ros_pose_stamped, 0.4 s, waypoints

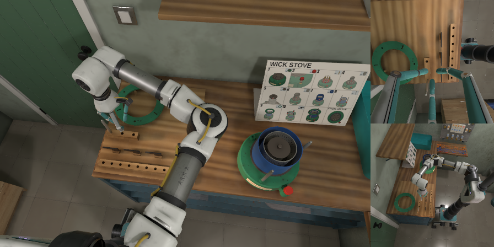R 479 13 1080, -1 -1 -100, -85 52 0, 26, tips 0 -19 199, 16 10 199, -17 10 199. Base. Camera 109 -331 1893, 44 10 -89, 14 -99 -4
pose: {position: {x: 0.4794, y: 0.0130, z: 1.0805}, orientation: {x: 0.489, y: -0.872, z: 0.001, w: 0.006}}
gripper: {position: 0.0259}
thumb: {thumb_x: 0.0000, thumb_y: -0.0193, thumb_z: 0.1993}
index: {index_x: 0.0165, index_y: 0.0097, index_z: 0.1994}
middle: {middle_x: -0.0171, middle_y: 0.0097, middle_z: 0.1991}
base: {forward: 0.0000, left: 0.0000, turn_left: 0.000}

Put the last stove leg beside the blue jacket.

pose: {position: {x: 0.5033, y: 0.1225, z: 1.0456}, orientation: {x: 0.555, y: -0.832, z: 0.001, w: -0.001}}
gripper: {position: 0.0261}
index: {index_x: 0.0165, index_y: 0.0098, index_z: 0.1993}
middle: {middle_x: -0.0162, middle_y: 0.0090, middle_z: 0.1990}
base: {forward: 0.0000, left: -0.0001, turn_left: 0.000}
